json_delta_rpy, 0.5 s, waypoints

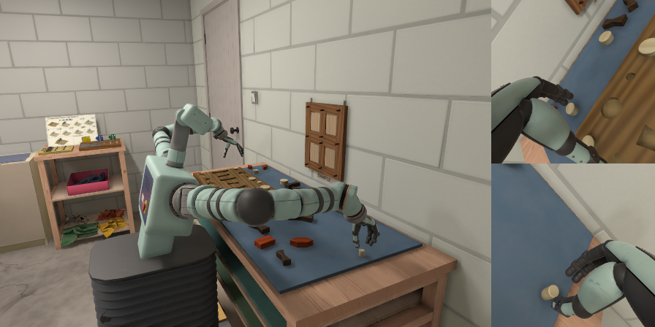R 570 -482 60, 0 0 -100, 100 0 0, 31, tips 13 17 104, 17 61 105, 3 61 105. L 498 459 145, -1 -1 -100, -97 25 0, 81, tips 13 10 103, 18 -89 104, 3 -90 105. Base. Camera -96 -1147 568, 37 89 -27, 92 -39 -3

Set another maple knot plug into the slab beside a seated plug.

{"right": {"position": {"x": -0.9, "y": 1.2, "z": -20.1}, "rotation": {"roll": 0.0, "pitch": 0.1, "yaw": 0.5}, "grip": 0.34, "thumb": {"thumb_x": 0.0, "thumb_y": 3.0, "thumb_z": 0.0}, "index": {"index_x": 0.0, "index_y": -2.5, "index_z": 0.0}, "middle": {"middle_x": 0.0, "middle_y": -1.1, "middle_z": 0.0}}, "left": {"position": {"x": 0.0, "y": -0.2, "z": 0.0}, "rotation": {"roll": -0.1, "pitch": 0.0, "yaw": 0.0}}, "base": {"forward": 0.0, "left": 0.1, "turn_left": 0.0}}
